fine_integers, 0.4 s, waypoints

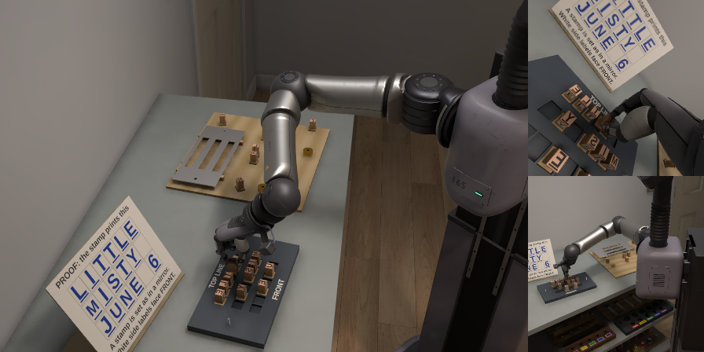R 491 -266 56, 0 0 -100, 56 -83 0, 4, tips 13 27 104, 13 49 106, 6 38 53, -8 36 47. Base. Camera 1001 448 935, -51 -61 -61, -77 64 0
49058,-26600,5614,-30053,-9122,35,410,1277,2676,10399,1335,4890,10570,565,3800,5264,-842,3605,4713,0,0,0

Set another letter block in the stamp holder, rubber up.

49058,-26600,5014,-30603,-8851,-113,0,1447,4057,9892,1566,3520,10023,561,3745,5323,-839,3561,4747,-25,-15,-1
